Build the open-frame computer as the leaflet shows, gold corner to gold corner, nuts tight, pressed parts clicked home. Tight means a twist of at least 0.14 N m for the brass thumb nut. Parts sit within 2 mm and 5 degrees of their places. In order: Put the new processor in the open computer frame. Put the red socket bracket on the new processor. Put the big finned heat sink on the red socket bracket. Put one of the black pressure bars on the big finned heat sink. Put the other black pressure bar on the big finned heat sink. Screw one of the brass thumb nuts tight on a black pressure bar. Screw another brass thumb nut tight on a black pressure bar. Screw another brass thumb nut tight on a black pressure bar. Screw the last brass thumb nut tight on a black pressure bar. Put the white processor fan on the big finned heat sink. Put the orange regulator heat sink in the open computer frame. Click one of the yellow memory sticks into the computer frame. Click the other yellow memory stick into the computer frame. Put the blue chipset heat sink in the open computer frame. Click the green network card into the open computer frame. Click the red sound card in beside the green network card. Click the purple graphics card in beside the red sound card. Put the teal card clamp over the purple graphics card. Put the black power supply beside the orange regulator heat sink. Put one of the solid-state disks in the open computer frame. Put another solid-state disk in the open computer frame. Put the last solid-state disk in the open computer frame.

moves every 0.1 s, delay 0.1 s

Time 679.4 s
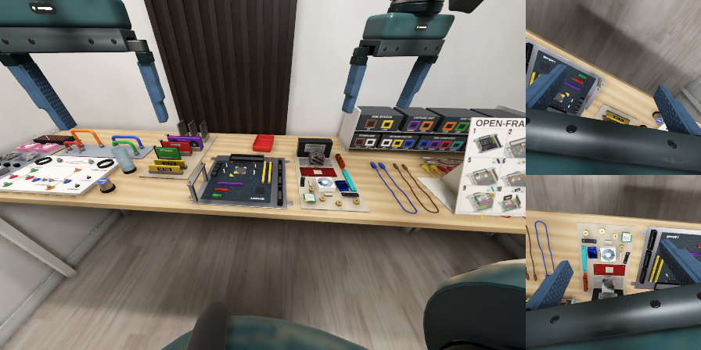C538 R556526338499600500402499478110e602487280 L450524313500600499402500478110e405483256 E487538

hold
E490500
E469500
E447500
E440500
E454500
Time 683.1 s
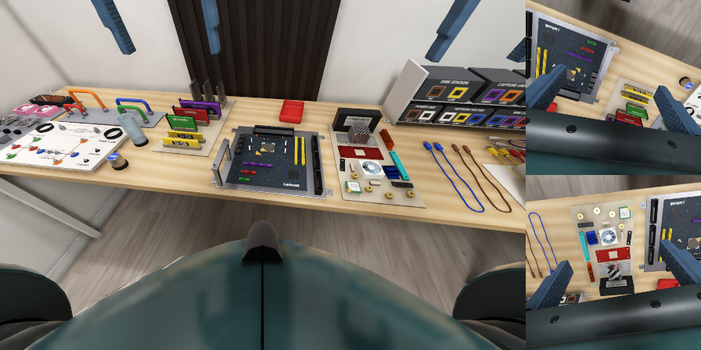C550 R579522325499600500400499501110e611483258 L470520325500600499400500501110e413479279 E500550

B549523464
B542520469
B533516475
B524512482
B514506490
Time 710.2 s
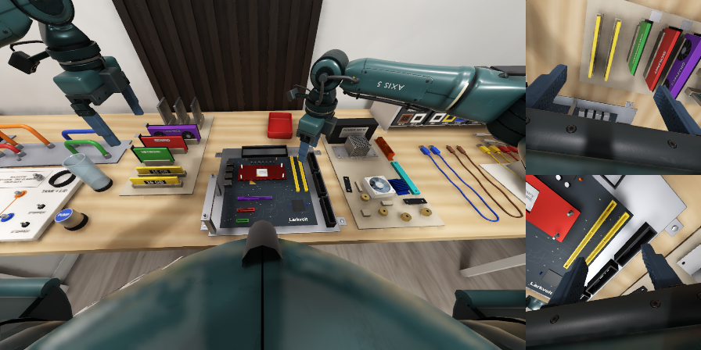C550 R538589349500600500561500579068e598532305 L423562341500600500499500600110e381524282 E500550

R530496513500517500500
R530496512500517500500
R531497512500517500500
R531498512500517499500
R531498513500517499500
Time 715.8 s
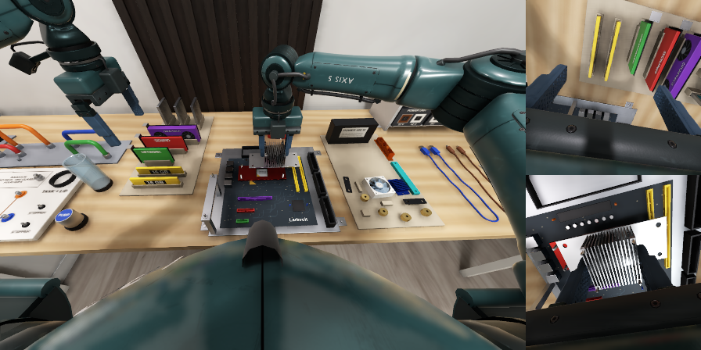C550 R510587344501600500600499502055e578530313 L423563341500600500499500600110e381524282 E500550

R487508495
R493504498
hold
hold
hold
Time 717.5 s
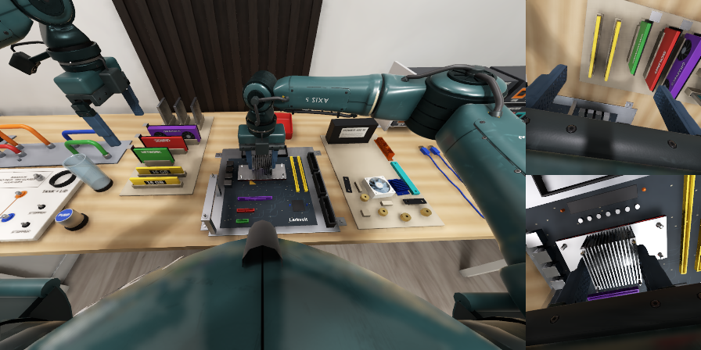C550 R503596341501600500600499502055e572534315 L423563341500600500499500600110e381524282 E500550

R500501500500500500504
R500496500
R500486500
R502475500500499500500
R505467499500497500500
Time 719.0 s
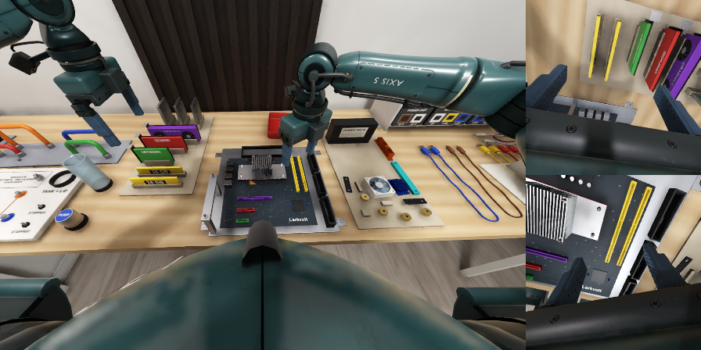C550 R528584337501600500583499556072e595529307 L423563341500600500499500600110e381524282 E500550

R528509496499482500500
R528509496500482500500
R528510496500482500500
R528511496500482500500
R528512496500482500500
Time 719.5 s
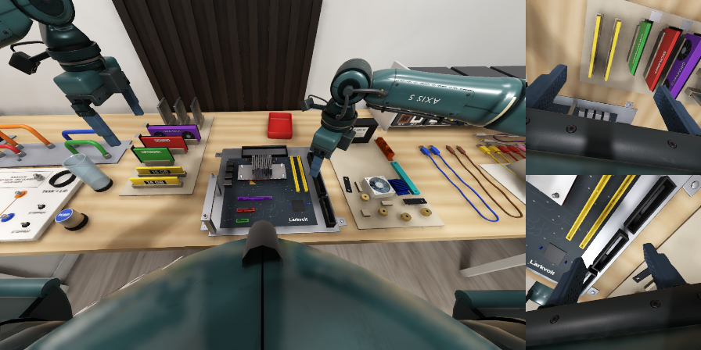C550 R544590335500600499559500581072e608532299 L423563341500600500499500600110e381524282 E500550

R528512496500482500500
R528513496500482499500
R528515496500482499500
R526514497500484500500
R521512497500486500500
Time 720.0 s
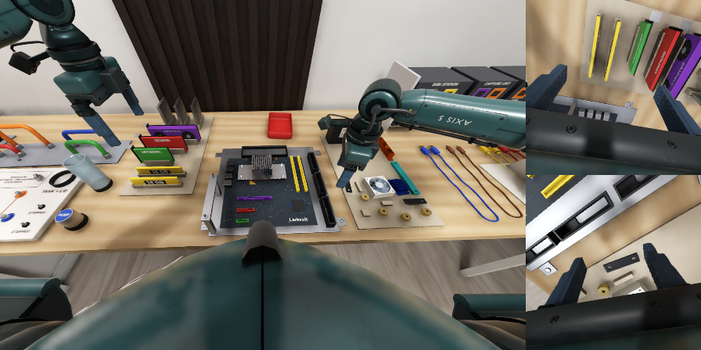C550 R560597332501600499528500596072e618536289 L423563341500600500499500600110e381524282 E500550

R516510498500489500500
R512508498499492500500
R508505499500496500500
hold
R500500500500500500500
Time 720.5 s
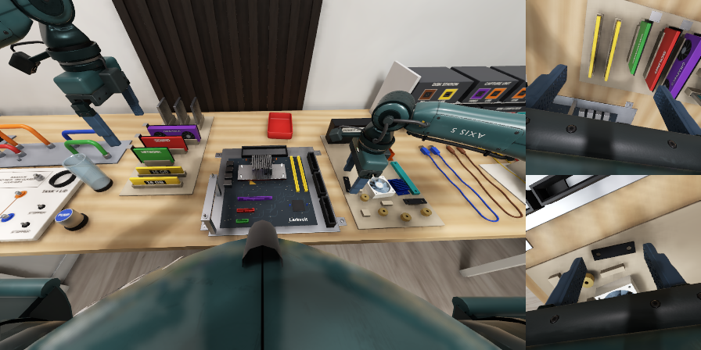C550 R567601331500600499512501599072e623538283 L423563341500600500499500600110e381524282 E500550

hold
R500500500
R500503500
R500508501
R500510501
R500510500
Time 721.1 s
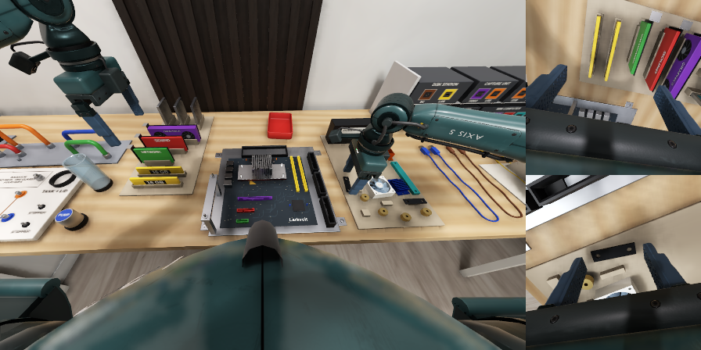C550 R567603331500600499512501599072e623539283 L423563341500600500499500600110e381524282 E500550

R500507500
R500504500
hold
R500501500500500500481
hold
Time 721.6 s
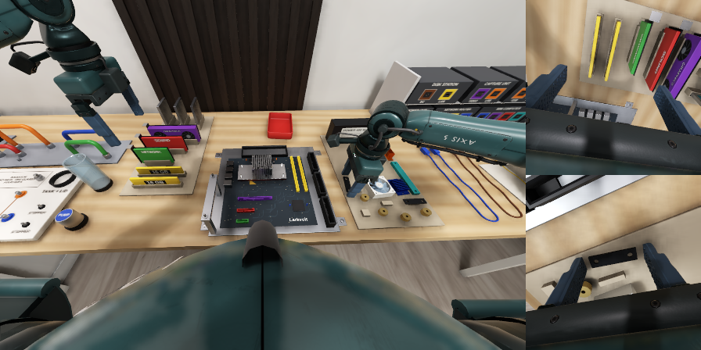C550 R567606332500600499512501599072e623540283 L423563341500600500499500600110e381524282 E500550

hold
hold
hold
hold
R499492500500500500495e500493501
R495483501
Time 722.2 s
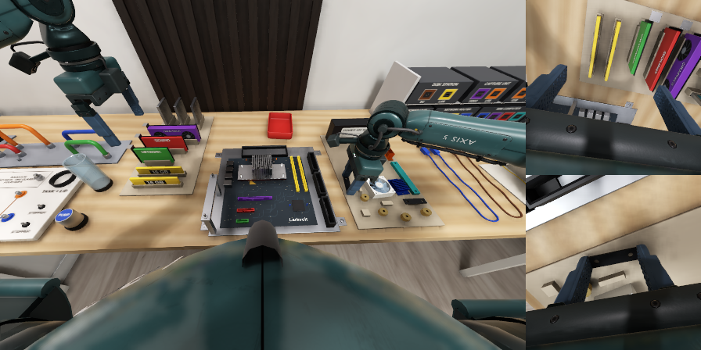C550 R567606332500600499512501599057e623540283 L423563341500600500499500600110e381524282 E500550

R484477502500499500500
R471477503500498500500
R460480504500498500500
R453483505500498500500
R450485505500497500500
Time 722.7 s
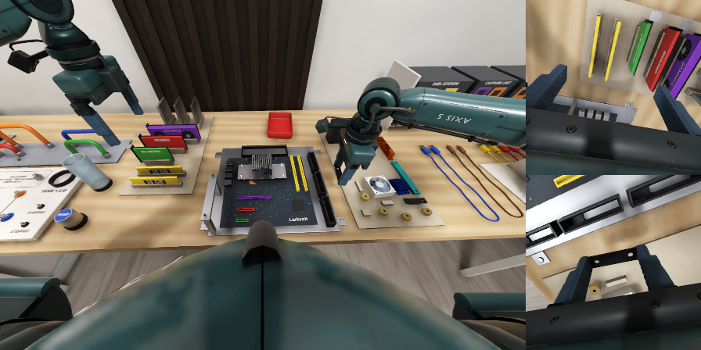C550 R555595333500600499510501599057e616535291 L423562341500600500499500600110e381524282 E500550

R449485505500497500500
R450486505500497500500
R450486505500497501500e461490523
R449487505500497501500
R449488506501497500500
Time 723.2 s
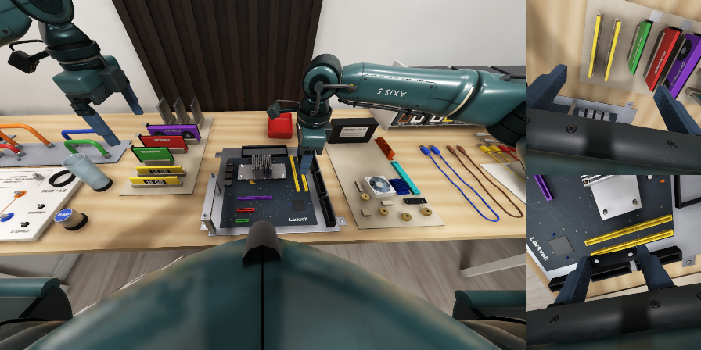C550 R527587336501600499505501600057e595531307 L423562341500600500499500600110e381524282 E500550

R449491505500497500500
R449494505500498500500
R451504505501498501500
R455515505501497501500
R467524504
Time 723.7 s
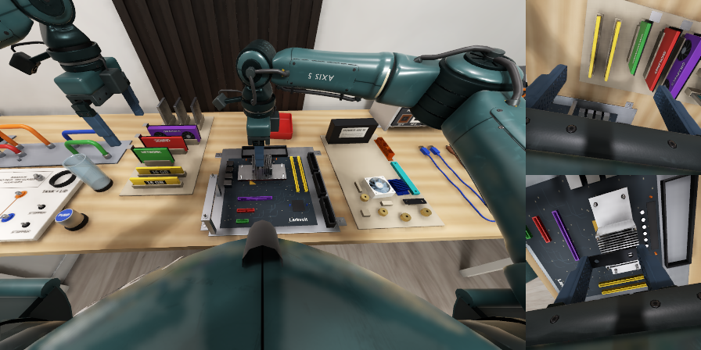C550 R499584339501600499500501600057e569530315 L423563341500600500499500600110e381524282 E500550

R480527502500499500500
R489524502
R493517501
R497509501
R500503500
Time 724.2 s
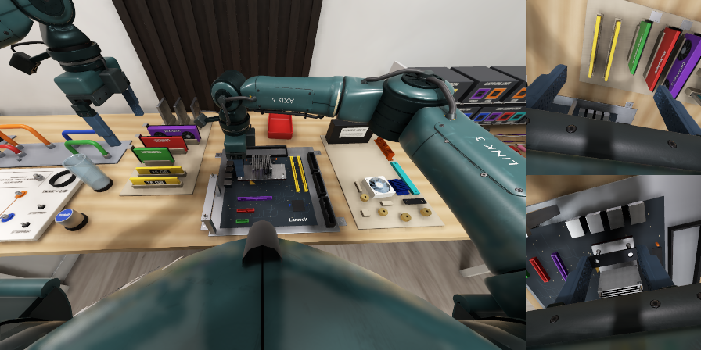C550 R487596341501600499498501600057e557536316 L423563341500600500499500600110e381524282 E500550

hold
hold
R500502500
R500504500
R500506500
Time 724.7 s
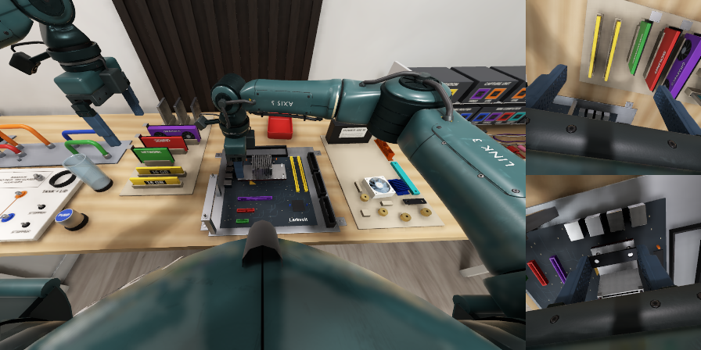C550 R487597341501600500498500600057e557537316 L423563341500600500499500600110e381524282 E500550

R500508500
R500508500
R500506500
R500503500
R500501500
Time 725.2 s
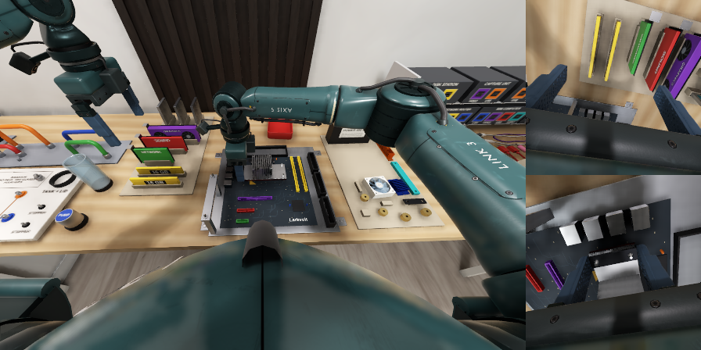C550 R487601341501600499498501600057e557539316 L423563341500600500499500600110e381524282 E500550

R500501500
hold
hold
R500501500500500500510
R500501500500500500506
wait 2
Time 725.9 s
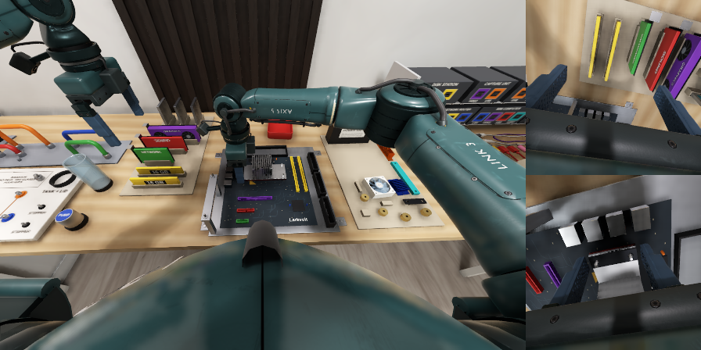C550 R487601341501600500498500600067e557539316 L423563341500600500499500600110e381524282 E500550

R500495500
R500486500
R501475500
R501466500
R509464498
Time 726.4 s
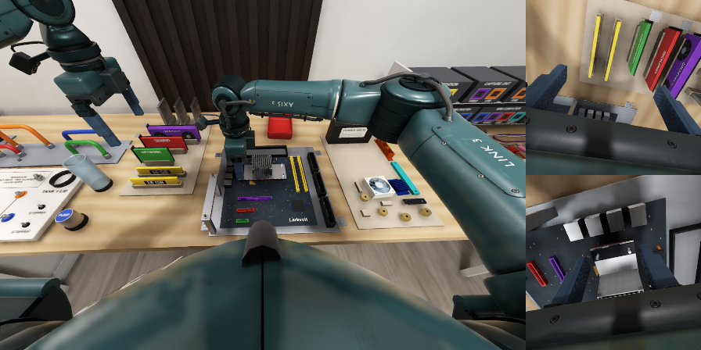C550 R487595341501600500498500600063e558536316 L423563341500600500499500600110e381524282 E500550

R523469495
R537480493500499500461
R546491491
R550500490
R551503490
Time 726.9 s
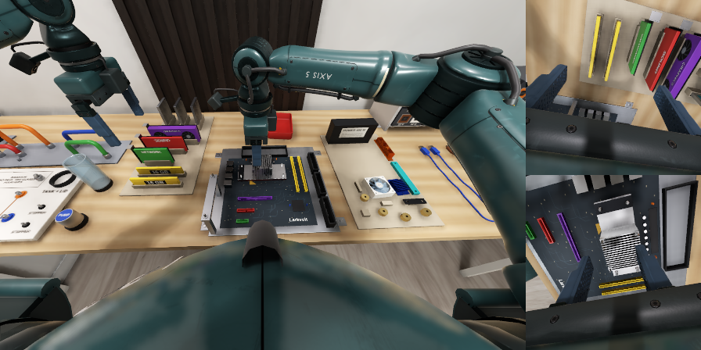C550 R502582338500600500497500600050e573529314 L423563341500600500499500600110e381524282 E500550

R551505490
R550506489e547502480
R550507489e544501477
R550507490
R550507490
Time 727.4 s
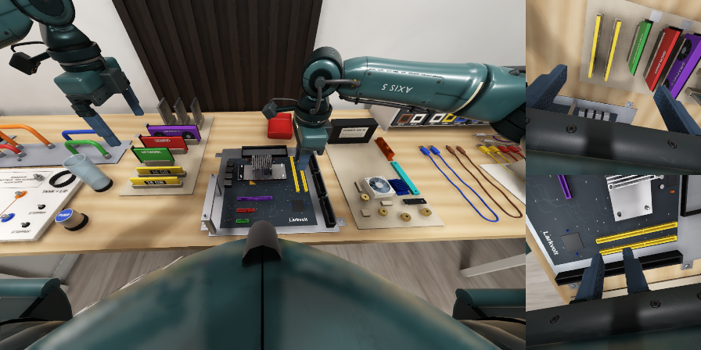C550 R530584332500600500497500600024e600530304 L423563341500600500499500600110e381524282 E500550

R550508490
R550508490
R550507490
R550507490
R550507490
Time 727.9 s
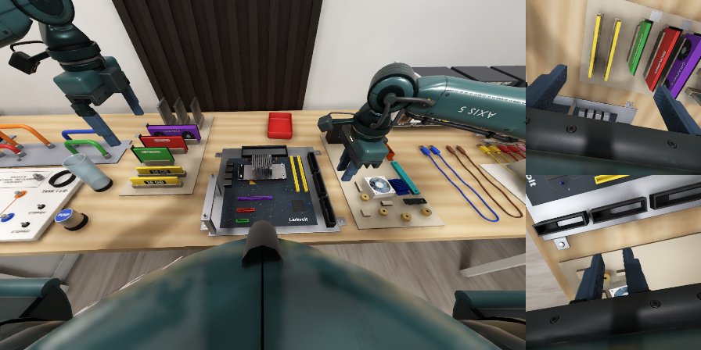C550 R558588325500600499497501600024e621534285 L423562341500600500499500600110e381524282 E500550

R550507490
R550507490
R550508491500500499500
R549509491
R545511491
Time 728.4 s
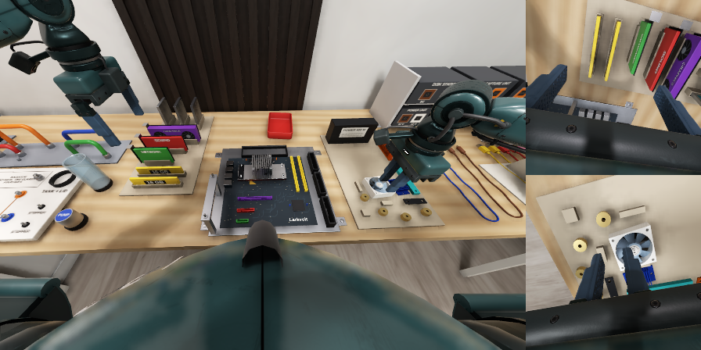C550 R586592319500600499497501600024e633537262 L423562341500600500499500600110e381524282 E500550

R537511493
R528511495
R519510496
R510507498
R504503499
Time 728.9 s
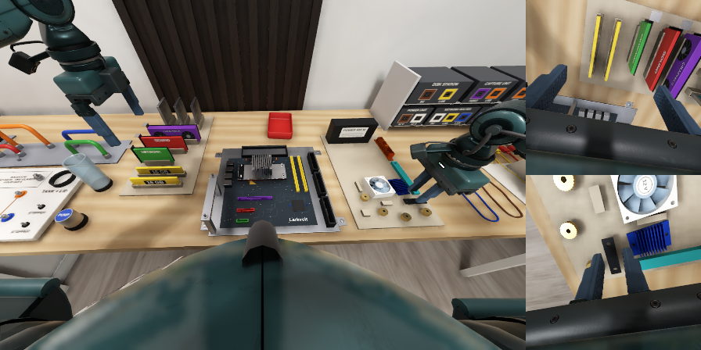C550 R604598315500600499497501600024e636538248 L423562341500600500499500600110e381524282 E500550

R500501500
hold
hold
R499505499500500500497
R499509499
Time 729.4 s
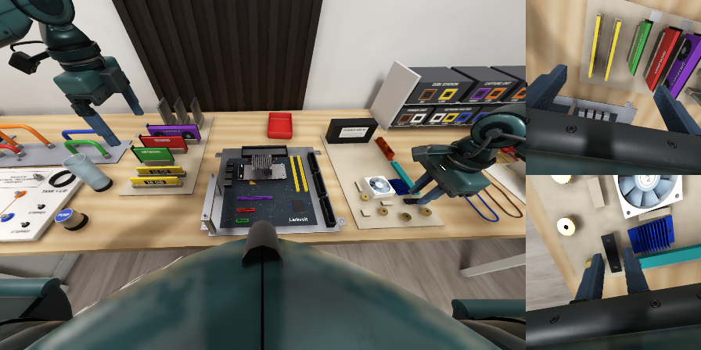C550 R605599315500600499497501600024e636538247 L423562341500600500499500600110e381524282 E500550

R499510499
R500508500
R500505500500500501500
R500503500
hold
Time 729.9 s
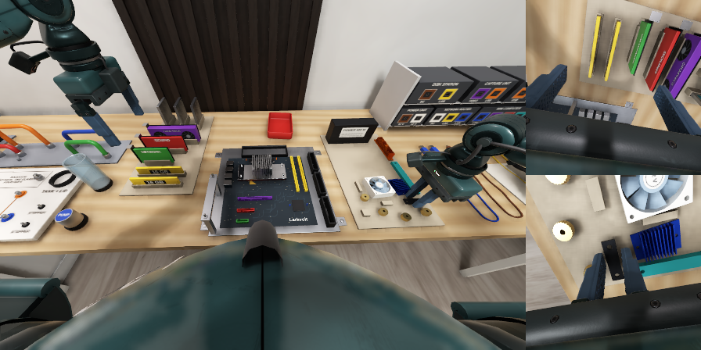C550 R605604315500600499497501600021e636538248 L423562341500600500499500600110e381524282 E500550

hold
R500500500500500500488
hold
hold
hold
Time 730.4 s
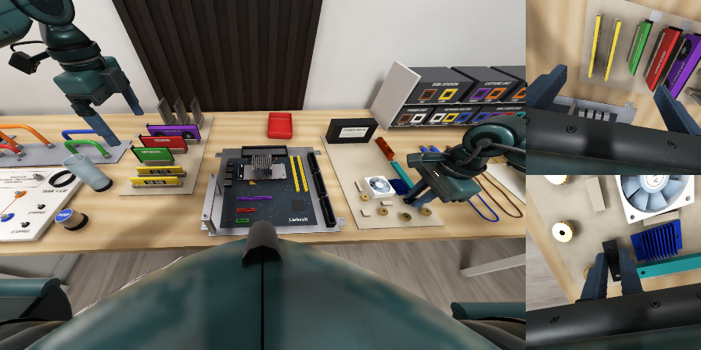C550 R605604315500600499497501600015e636539248 L423562341500600500499500600110e381524282 E500550

hold
hold
R499490500
R497481501500498500500
R487480504500493500500
R476484507500488499500
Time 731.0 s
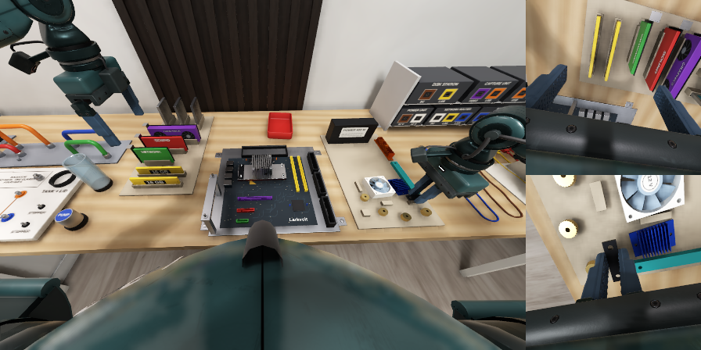C550 R604599315499600499494501600015e636538248 L423562341500600500499500600110e381524282 E500550

R468489509500484499500e495495525 Le500500500
R465493509500482500500
R464496510500481501500
R464499510500481501500
R464499510500482500500
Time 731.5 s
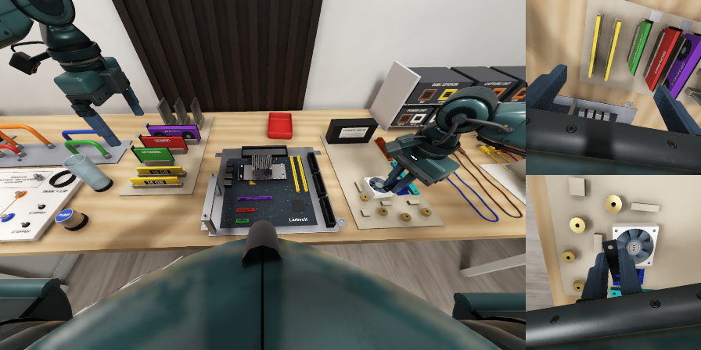C550 R585594321500600499462501593015e633537261 L423563341500600500499500600110e381524282 E500550

R464499510500482500500
R464499510500481500500
R464499510500481500500e482496531 Le500500500
R464499510500481501500e481496530
R464498510500481501500e478497530
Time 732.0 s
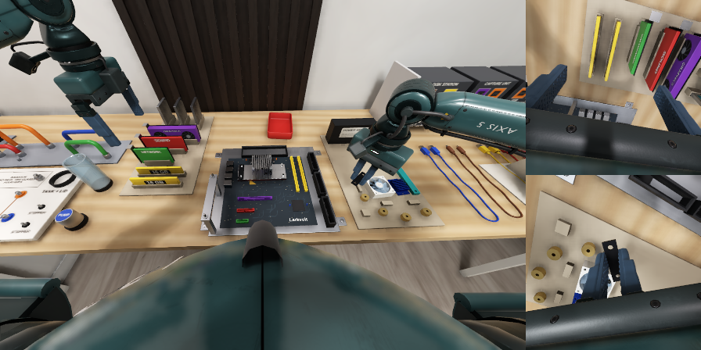C550 R565594326501600499432501573015e625536279 L423563341500600500499500600110e381524282 E500550

R464499510500482500500
R464499510501482500500
R464499510501481500500
R464499510500481500500
R464500510500482500500
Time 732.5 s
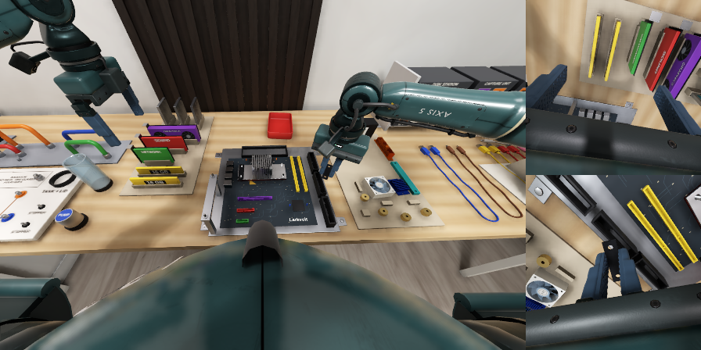C550 R545593332501600499410501544015e612535295 L423563341500600500499500600110e381524282 E500550

R464501510500482501500
R464502510500481501500
R465504510500482500500
R469505509501484500500
R475506507501487500500
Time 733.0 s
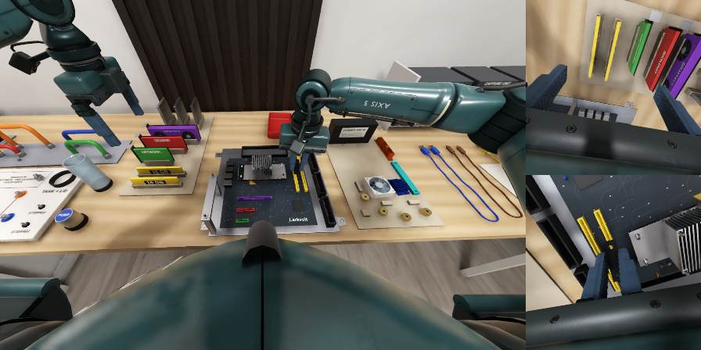C550 R526594338501600499401501511015e595536307 L423563341500600500499500600110e381524282 E500550

R482506505500491500500
R488505503500494500500
R494503501
hold
R500500500500500501500
